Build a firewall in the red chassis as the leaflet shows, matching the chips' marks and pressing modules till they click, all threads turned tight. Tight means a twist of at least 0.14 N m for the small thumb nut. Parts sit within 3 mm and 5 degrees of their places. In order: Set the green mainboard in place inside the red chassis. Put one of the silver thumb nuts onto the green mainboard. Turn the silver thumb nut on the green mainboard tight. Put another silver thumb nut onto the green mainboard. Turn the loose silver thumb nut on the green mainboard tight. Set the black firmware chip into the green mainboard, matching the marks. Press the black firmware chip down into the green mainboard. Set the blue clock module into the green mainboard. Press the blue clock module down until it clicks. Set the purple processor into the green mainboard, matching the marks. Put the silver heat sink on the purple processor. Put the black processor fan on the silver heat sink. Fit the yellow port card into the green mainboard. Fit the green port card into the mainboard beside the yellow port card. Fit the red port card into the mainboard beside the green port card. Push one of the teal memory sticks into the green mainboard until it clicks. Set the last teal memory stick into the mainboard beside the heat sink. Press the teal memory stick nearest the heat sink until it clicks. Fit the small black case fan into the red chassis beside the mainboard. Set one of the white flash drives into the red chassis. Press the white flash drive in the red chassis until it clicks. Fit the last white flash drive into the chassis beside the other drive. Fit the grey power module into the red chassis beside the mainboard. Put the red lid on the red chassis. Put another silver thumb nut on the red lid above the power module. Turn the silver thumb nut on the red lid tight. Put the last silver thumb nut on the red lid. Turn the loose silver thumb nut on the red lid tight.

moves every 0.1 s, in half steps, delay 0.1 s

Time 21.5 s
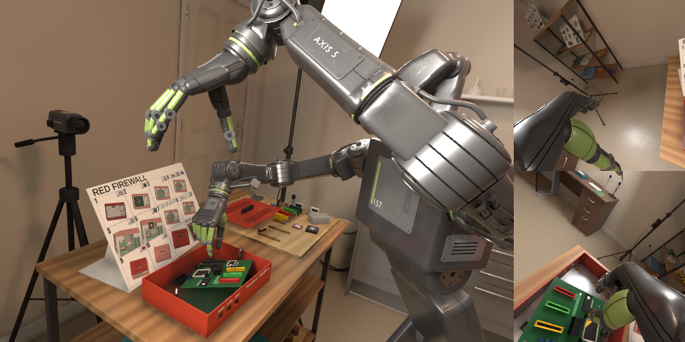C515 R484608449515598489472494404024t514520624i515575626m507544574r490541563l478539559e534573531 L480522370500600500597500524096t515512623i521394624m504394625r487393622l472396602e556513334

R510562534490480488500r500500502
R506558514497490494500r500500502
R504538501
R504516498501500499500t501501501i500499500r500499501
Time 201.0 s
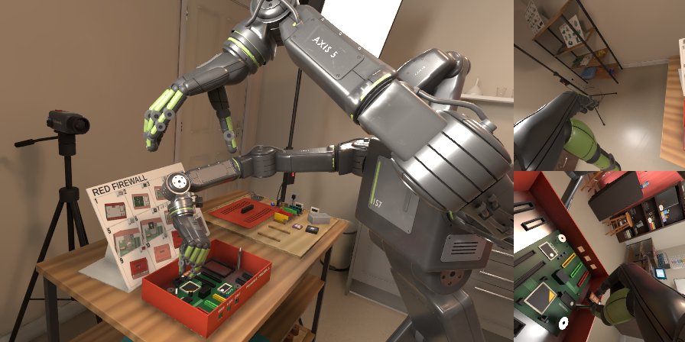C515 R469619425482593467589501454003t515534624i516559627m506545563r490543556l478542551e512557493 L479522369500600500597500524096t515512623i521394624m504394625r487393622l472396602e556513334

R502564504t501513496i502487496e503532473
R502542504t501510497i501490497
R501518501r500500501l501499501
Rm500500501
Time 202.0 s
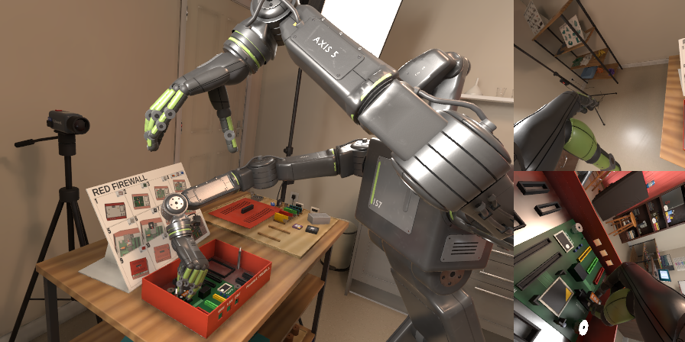C515 R469629426481592467589502454003t515534624i515559627m506545563r490543556l478541551e513562490 L479522370500600500597500524096t515512623i521394624m504394625r487393622l472396602e556513334

R503498503
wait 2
R504498501498502496500
R501498501495506490500
R501498501495508490500
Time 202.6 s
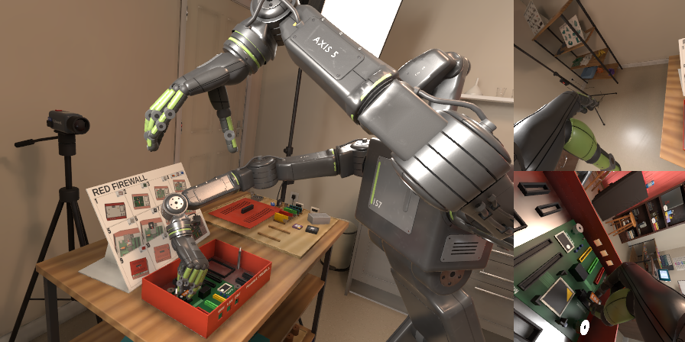C515 R469629426482592466588500453003t515534624i515559627m506545563r490543556l478541551e513563489 L479522370500600500597500524096t515512623i521394624m504394625r487393622l472396602e556513334

R501498501497506492500
R501498501497504494500
R503496500499502499500
hold
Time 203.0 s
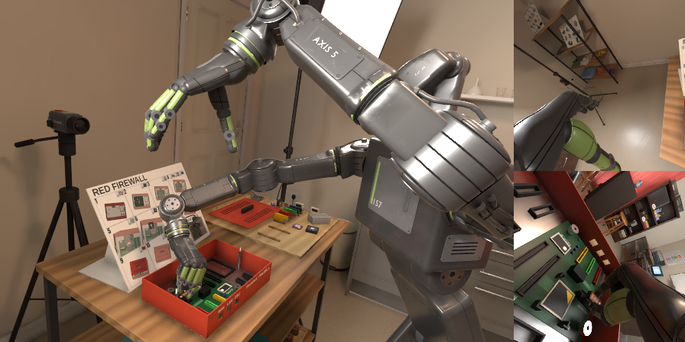C515 R468629426486592464586493450003t515534624i515559627m506545563r490543556l478541551e514564488 L479522370500600500597500524096t515512623i521394624m504394625r487393622l472396602e556513334

hold
R501502501
R501506501
R503508500
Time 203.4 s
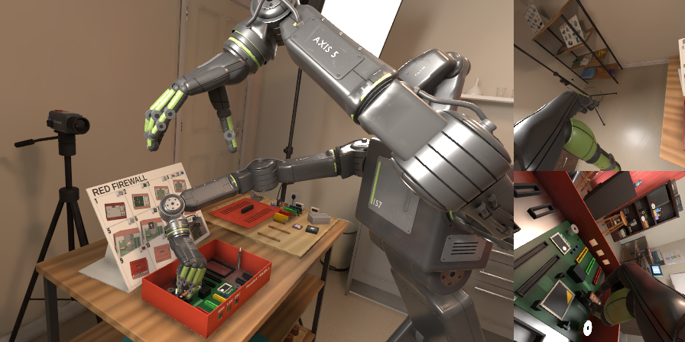C515 R468630426486592465586494449003t515534624i515559627m506545563r490543556l478541551e514564487 L480522370500600500597500524096t515512623i521394624m504394625r487393622l472396602e556513334

R503506500
R504504501
R504504501
R503504503
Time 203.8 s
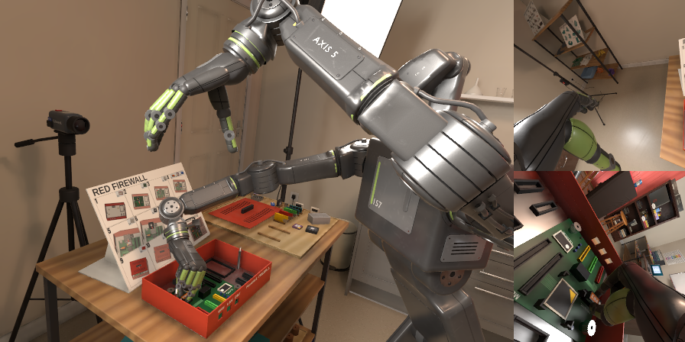C515 R468632426486592465586494450003t515534624i515559627m506545563r490543556l478541551e514565486 L479522370500600500597500524096t515512623i521394624m504394625r487393622l472396602e556513334

R503504500
hold
R504500501
Rt501511497i502487496
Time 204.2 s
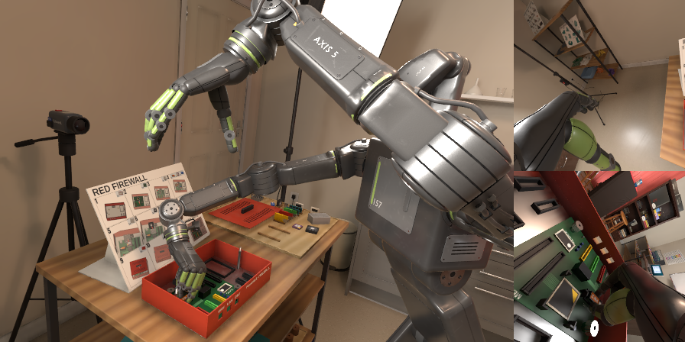C515 R468633426486592465586494450003t515534624i515560627m506545563r490543556l478541551e514566486 L480522370500600500597500524096t515512623i521394624m504394625r487393622l472396602e556513334

Rt501509497i502489496
Rt501511497i502487496
Rt502513496i503486495
Rt502510497i502489497
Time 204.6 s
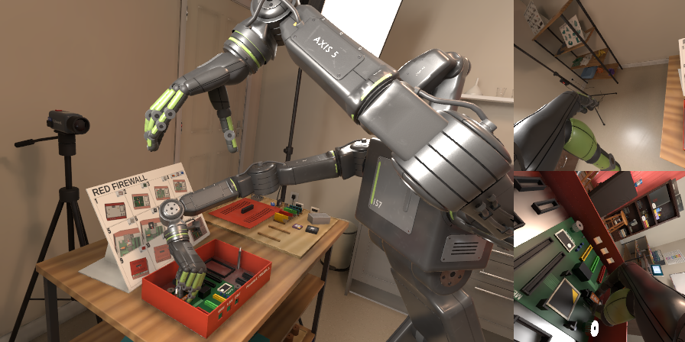C515 R468633426486592465586494450003t515535624i515559627m506545564r490543556l478541551e514566486 L480522370500600500597500524096t515512623i521394624m504394625r487393622l472396602e556513334

Rt501503499i501496499
Rt500499500i499501500
Rt500496500i499503500
Rt500495500i499505499
Rt500492500i499507499m500501503r500498504l500499502
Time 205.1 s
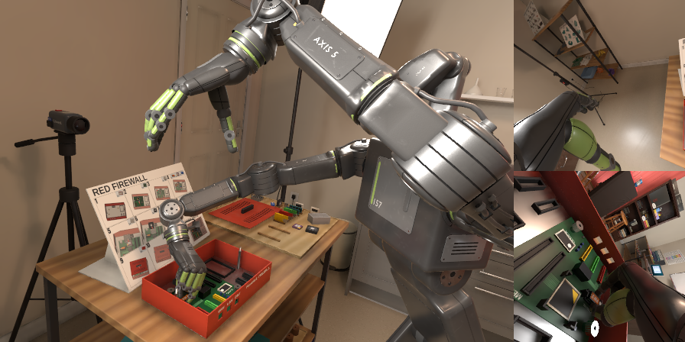C515 R468633426486592465586494449006t515532624i515562627m506545564r490543556l478541551e514566486 L479522370500600500597500524096t515512623i521394624m504394625r487393622l472396602e556513334

Rt500497500i499505499m500499507r500499504l500498505
R503496500i500502499m500499504r500498506l500499504
Ri500499500m500497505r500500504
R503492500m500499504l500500502
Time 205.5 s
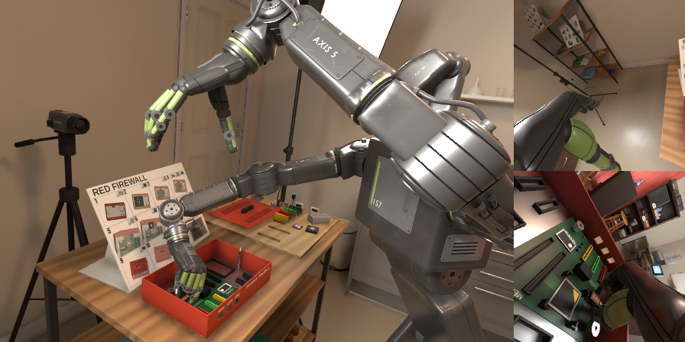C515 R468633426486592465586494450013t515528624i515567625m506544569r490541562l478540556e514566485 L479522370500600500597500524096t515512623i521394624m504394625r487393622l472396602e556513334

R504486501m500500505r500500502
R504482501r500500502
R504482501503500500500l501500502
R510486495510500498500r500499501
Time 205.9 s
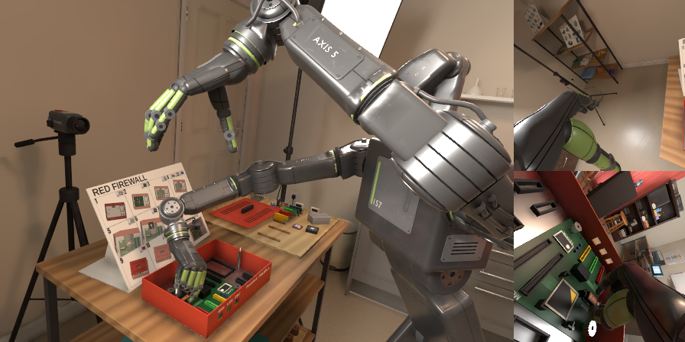C515 R468631426486593465586494450012t515528624i515566626m507543574r490541564l478540557e514564487 L479522370500600500597500524096t515512623i521394624m504394625r487393622l472396602e556513334

R517492488520502496500r500499501
R521496484525502493500r500499501l500500501
R521496484525500493500
R514502491517500497500
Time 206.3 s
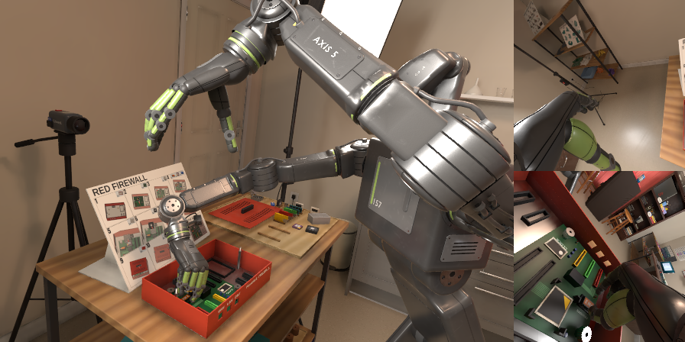C515 R471630424489597479586498448012t515528624i515566626m507543574r490540566l479540559e513562482 L479522370500600500597500524096t515512623i521394624m504394625r487393622l472396602e556513334

R506506497
R503510503500500500500
R504516501
R504522501t501499501
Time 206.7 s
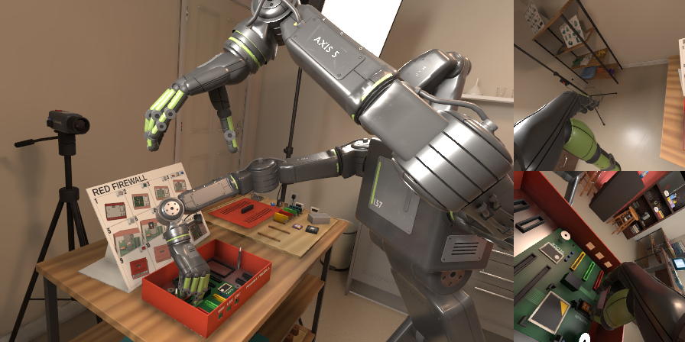C515 R472631423490598484585500448011t514529624i515566626m507543574r490540566l478540559e513562480 L480522370500600500597500524096t515512623i521394624m504394625r487393622l472396602e556513334

R506526500
R506528500t502498501
R507532501t502497501
Rt502496502
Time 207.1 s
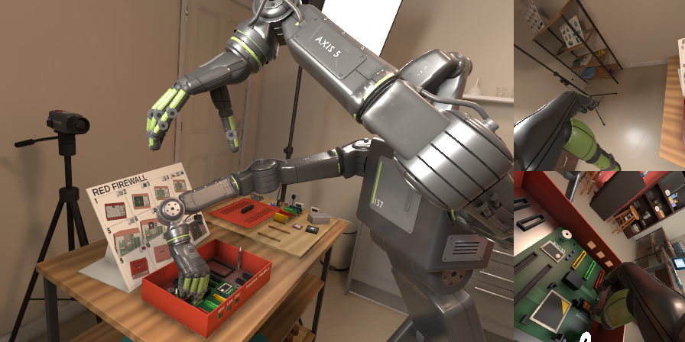C515 R472631424488598484585502448009t514531623i515566626m507543574r490540566l478540559e513562479 L480522370500600500597500523096t515512623i521394624m504394625r487393622l472396602e555513335

R508530500
R508520500t502495502
R509510503t502494502
R507500501
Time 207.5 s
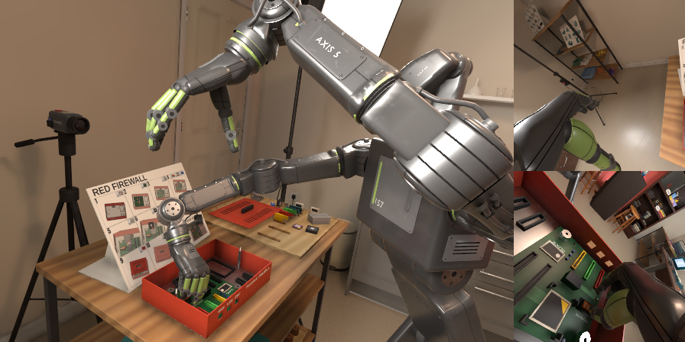C515 R472631423488598484585502448010t515530624i515566626m507543574r490540566l478540559e513562479 L480522370500600500597500524096t515512623i521394624m504394625r487393622l472396602e555513335

R506488503t502495502e497490506
R506468503
R504448501t500499500
R504438501t499503499
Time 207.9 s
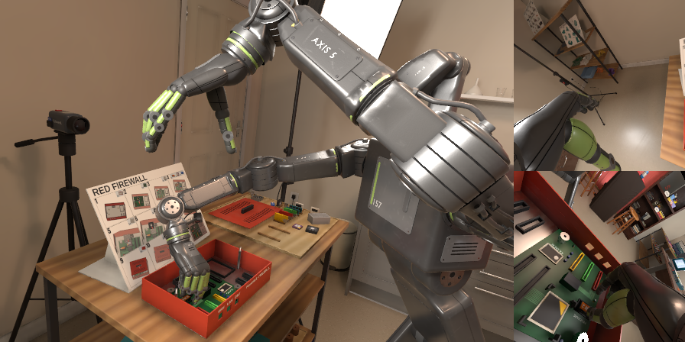C515 R472627423490598484586500448015t516525626i515566626m507543574r490540566l478540559e512558483 L479522369500600500597500524096t515512623i521394624m504394625r487393622l472396602e556513334

R504440501
R504462501
hold
hold
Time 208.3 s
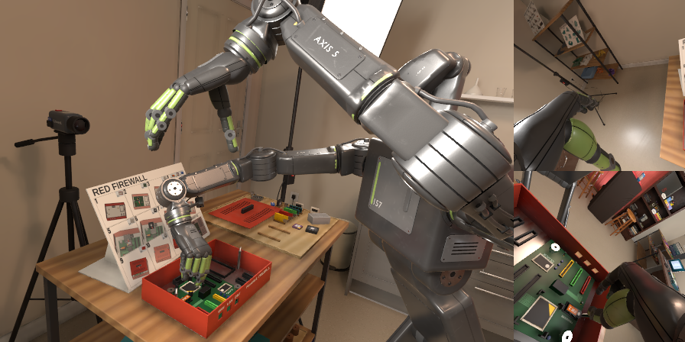C515 R473617423490598484586500448012t516527625i515566626m507543574r490540566l478540559e511555486 L480522370500600500597500524096t515512623i521394624m504394625r487393622l472396602e556513334

R501498501
hold
R504494501t499495500i500504500
R507478510500506500500t499491500i500509500
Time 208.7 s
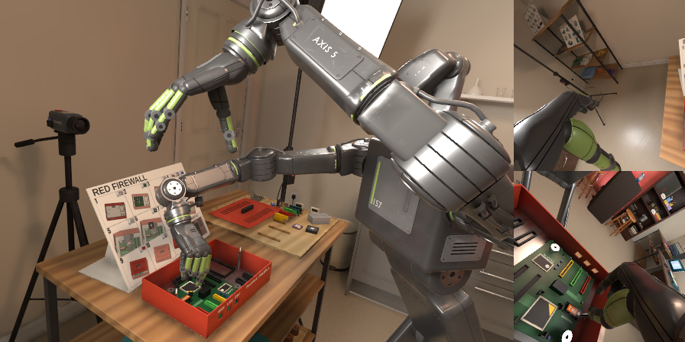C515 R472617423490598484586500448012t516527625i515566626m507543574r490540566l478540559e511555486 L479522370500600500597500524096t515512623i521394624m504394625r487393622l472396602e556513334

R509460525500514500500e499476548
R518458555500528500500e506472593
R530466582501540499500e525472632
R536480605501552499500e542482646
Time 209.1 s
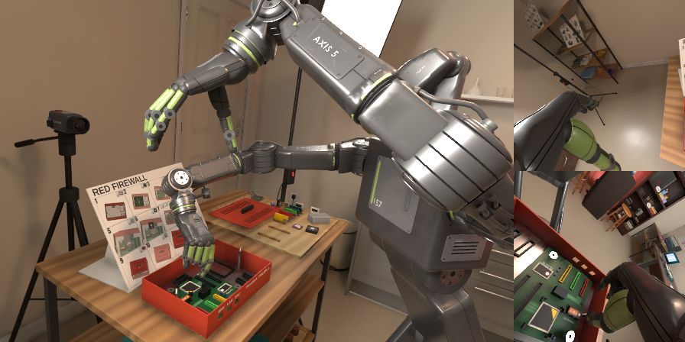C515 R475610431488598486577500436025t514519625i515575626m507544574r490540566l478540559e514549506 L479522369500600500597500524096t515512623i521394624m504394625r487393622l472396602e556513334

R539488613501560496500e560486644
R539492613501566496500e577480637
R541498612501566496500e586484621
R541496612500566497500
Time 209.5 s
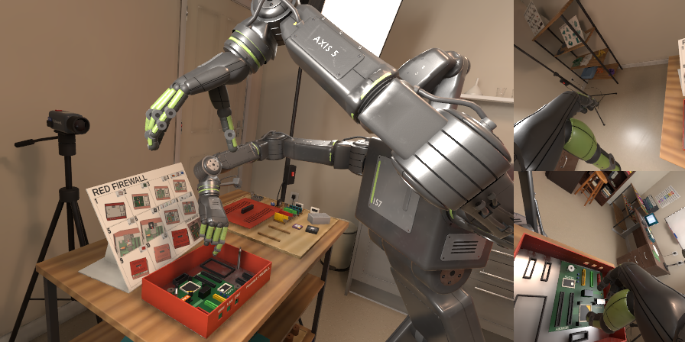C515 R482608456485599494540500408026t514519625i515575626m507544574r490540566l478540559e530545536 L479522370500600500597500524096t515512623i521394624m504394625r487393622l472396602e556513334

R538498612500568497500
R539500610500570494500
R536498608498570496500
R536496605500570497500
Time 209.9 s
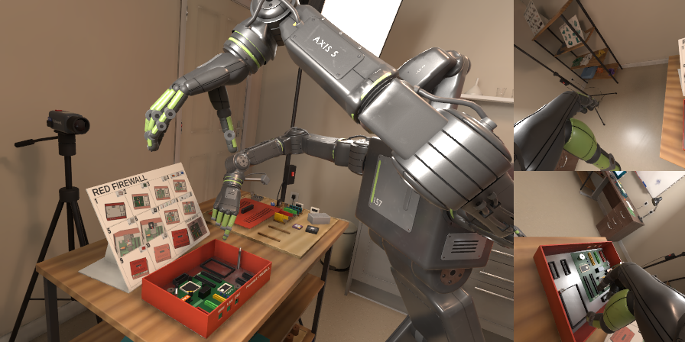C515 R490608481486599501490499401026t514519625i515575626m507544574r490540566l478540559e555543555 L479522370500600500597500524096t515512623i521394624m504394625r487393622l472396602e556512334

R536498605500570497500
R535498603498570496500e609500530
R533498602498568496500e606502522
R533498602500568497500e600502513 Le496502504
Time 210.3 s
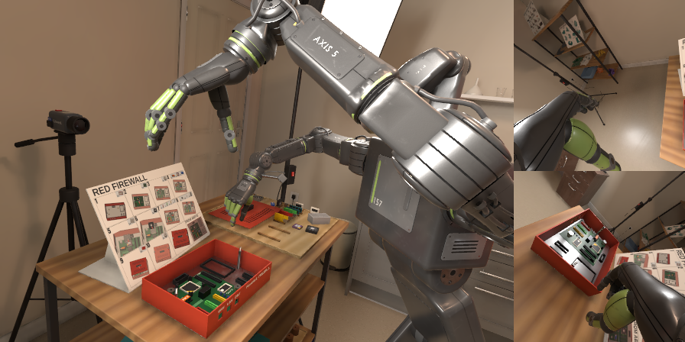C515 R498609505490599506441499419026t514519625i515575626m507544574r490540566l478540559e579542563 L479522370500600500597500524096t515512623i521394624m504394625r487393622l472396602e556513335

R533496602500570497500e594498505
R533496602497570497500
R535500603497570497500
R536498605499570499500
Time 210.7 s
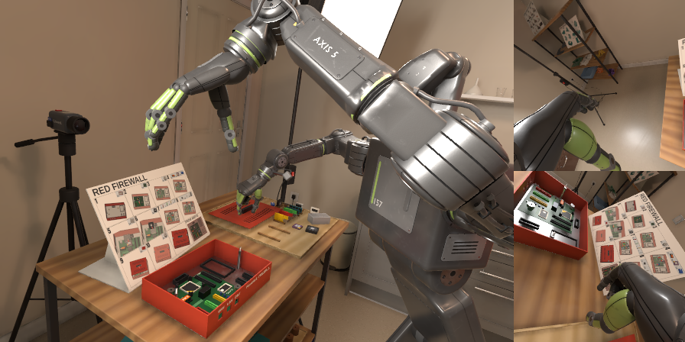C515 R505608528496600507408499460026t514519625i515575626m507544574r490540566l478540559e598541563 L479522370500600500597500524096t515512623i521394624m504394625r487393622l472396602e555513335

R536496608499570499500e565508489 Le499502501
R535496609497570500500e558514488
R537498610497570500500e546512488
R538498612500570500500e535514489
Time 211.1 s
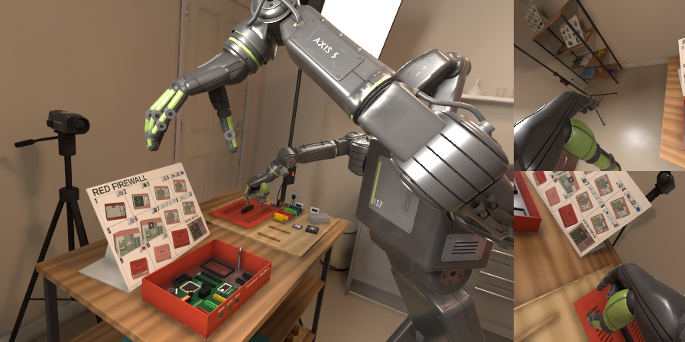C515 R513608551500600506401499512026t514519625i515575626m507544574r490540566l478540559e611543560 L480522370500600500597500524096t515512623i521394624m504394625r487393622l472396602e555513335

R537496613500568500500
R538496615499566501500
R538500615499564501500
R538498615499564501500e500512500
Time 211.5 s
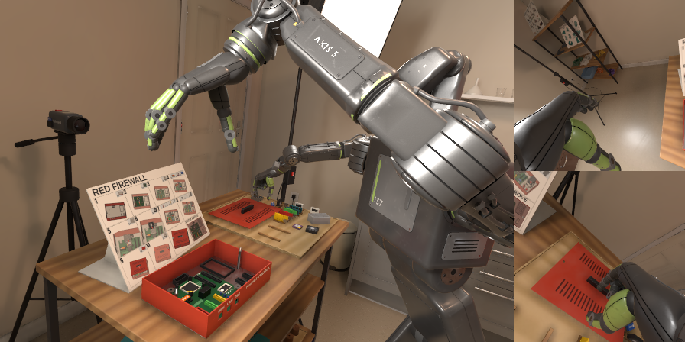C515 R521609577502600503419500559026t514519625i515575626m507544574r490540566l478540559e616545559 L479522370500600500597500524096t515512623i521394624m504394625r487393622l472396602e555513334

R538496615499562501500e493516502
R538496615500560503500
R537498613500558503500
R535514606500554503500
